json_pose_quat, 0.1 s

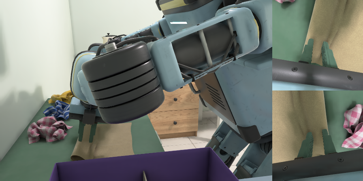R 459 -54 821, 21 16 -96, 98 1 22, 22. L 460 57 822, 23 -17 -96, -97 -2 -23, 20. Base. Camera 371 716 1153, -10 -95 -28, -99 11 -4
{"right": {"position": [0.459, -0.054, 0.821], "rotation": [0.021, 0.689, 0.712, 0.134], "gripper": 0.022}, "left": {"position": [0.460, 0.057, 0.822], "rotation": [0.019, -0.699, 0.701, -0.144], "gripper": 0.020}, "base": [0.000, 0.000, 0.000]}

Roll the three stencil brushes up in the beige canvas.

{"right": {"position": [0.461, -0.056, 0.822], "rotation": [0.014, 0.694, 0.713, 0.104], "gripper": 0.036}, "left": {"position": [0.464, 0.056, 0.822], "rotation": [0.015, -0.703, 0.702, -0.112], "gripper": 0.035}}
